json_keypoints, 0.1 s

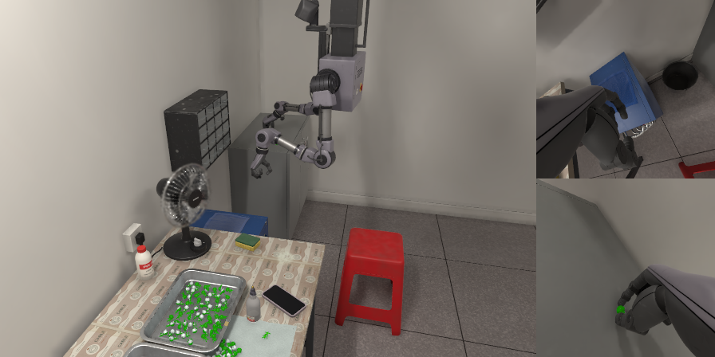R 610 -451 820, 13 -17 -98, 91 41 5, 4, tips 15 32 125, 21 57 126, 5 44 67, -12 42 59, -27 39 54. L 302 328 872, -46 -7 -88, -82 -34 46, 18, tips 16 -24 108, 23 -69 110, 5 -44 74, -11 -40 66, -27 -38 60. Base. Camera -450 2049 1797, 35 -82 -45, -92 -38 -2
{"right": {"points": [594.3, -430.9, 937.1, 599.6, -456.3, 819.3, 621.4, -446.6, 820.6], "thumb": [14.6, 31.6, 124.5], "index": [21.3, 57.3, 126.3], "middle": [5.0, 43.7, 66.6], "ring": [-11.6, 41.7, 59.3], "little": [-27.4, 38.8, 54.0]}, "left": {"points": [357.8, 336.8, 977.8, 286.7, 321.6, 880.5, 317.9, 334.6, 863.1], "thumb": [15.7, -23.6, 108.5], "index": [22.9, -69.2, 109.9], "middle": [5.0, -43.8, 74.3], "ring": [-11.3, -39.9, 66.4], "little": [-27.0, -37.6, 59.9]}, "base": [0.0, 0.0, 0.000]}

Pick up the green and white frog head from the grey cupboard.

{"right": {"points": [585.2, -418.0, 933.3, 601.9, -454.1, 819.6, 620.0, -445.9, 821.4], "thumb": [16.2, 37.2, 123.3], "index": [20.3, 51.3, 124.2], "middle": [5.0, 43.6, 67.8], "ring": [-11.7, 41.9, 59.2], "little": [-27.6, 38.6, 54.3]}, "left": {"points": [358.1, 336.7, 978.1, 287.2, 321.5, 880.6, 318.1, 334.4, 863.4], "thumb": [15.2, -23.5, 107.8], "index": [23.0, -69.3, 109.2], "middle": [5.0, -43.8, 74.6], "ring": [-11.1, -39.9, 66.0], "little": [-27.0, -37.6, 60.1]}, "base": [-0.1, 0.2, 0.000]}
